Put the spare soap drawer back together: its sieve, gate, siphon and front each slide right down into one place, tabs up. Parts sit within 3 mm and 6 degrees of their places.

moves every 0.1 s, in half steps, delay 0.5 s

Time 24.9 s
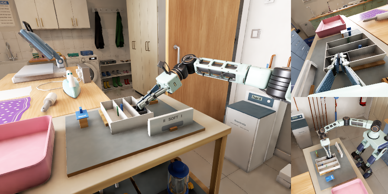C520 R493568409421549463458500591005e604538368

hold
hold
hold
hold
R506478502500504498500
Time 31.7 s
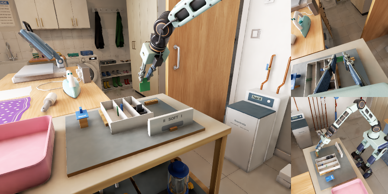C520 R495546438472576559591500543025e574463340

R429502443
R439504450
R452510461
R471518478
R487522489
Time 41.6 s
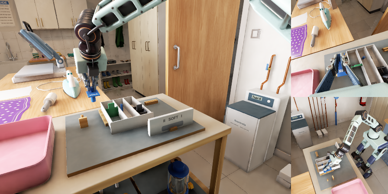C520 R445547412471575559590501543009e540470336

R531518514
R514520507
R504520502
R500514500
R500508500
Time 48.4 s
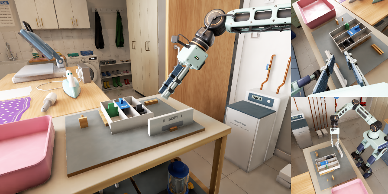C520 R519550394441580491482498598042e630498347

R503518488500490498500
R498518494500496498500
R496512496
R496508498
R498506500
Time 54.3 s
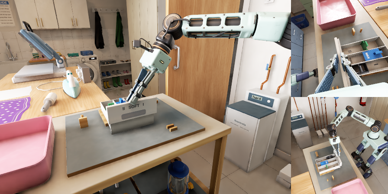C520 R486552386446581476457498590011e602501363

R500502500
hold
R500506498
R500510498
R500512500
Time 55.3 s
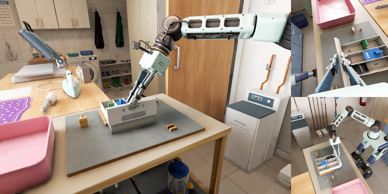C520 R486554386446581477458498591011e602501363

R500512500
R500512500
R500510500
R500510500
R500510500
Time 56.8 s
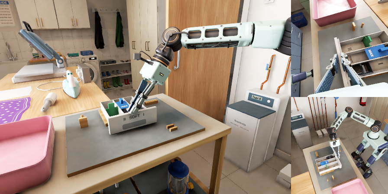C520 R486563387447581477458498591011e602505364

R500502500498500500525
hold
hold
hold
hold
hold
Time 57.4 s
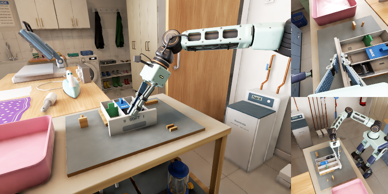C520 R486564386446581477458498591011e602505364

R502490500
R508474502
R514458503
R520444497500500500503
R527438486500500500511
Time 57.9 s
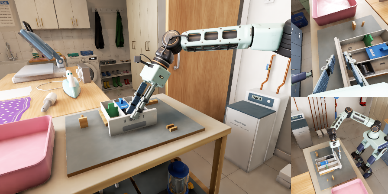C520 R486565387447581476458499591036e602506364

R536438470
R538444464500498500508
R534452466
R528462474500500500503
R519474481
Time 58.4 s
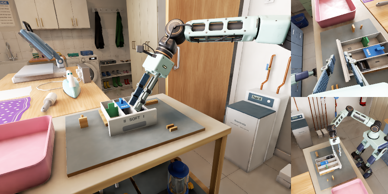C520 R491553386446581476458499591045e606500361

R513482487
R506490492
R504496496
hold
hold
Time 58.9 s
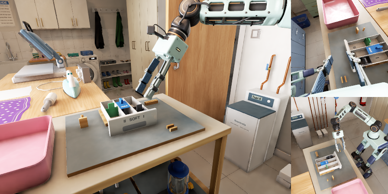C520 R499542378446581477458498591056e613495356

hold
hold
hold
hold
hold
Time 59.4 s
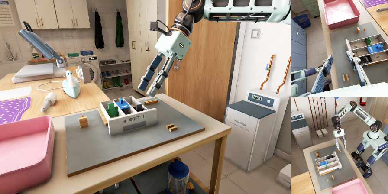C520 R500539377446581477458498591056e615493354

hold
hold
hold
hold
hold
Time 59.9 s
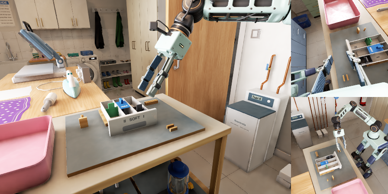C520 R500540377446581477458498591056e615493354

done
